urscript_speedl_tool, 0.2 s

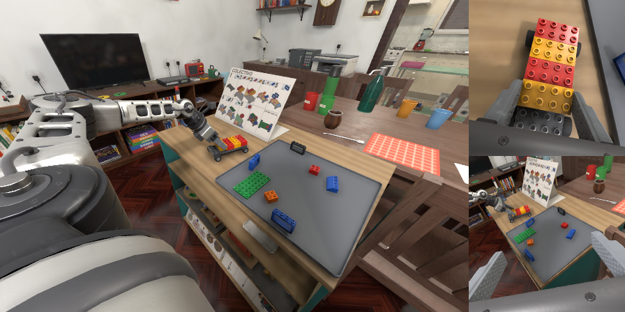R 309 50 24, -17 38 91, 98 -4 21, 110. L -59 371 607, 54 79 29, 47 0 -88, 62. Base. Head 46 36. Camera 431, 0 59 81, 100 0 0

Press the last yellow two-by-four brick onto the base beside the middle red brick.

speedl(in_tool([0.000, 0.000, 0.000, 0.00, 0.00, 0.00]), a=5) # right
rq_move(0) # right
speedl(in_tool([0.000, 0.003, 0.012, 0.00, 0.00, 0.00]), a=5) # left
rq_move(136) # left
set_base([0.000, 0.000, 0.00])
set_head([0.00, 0.00])
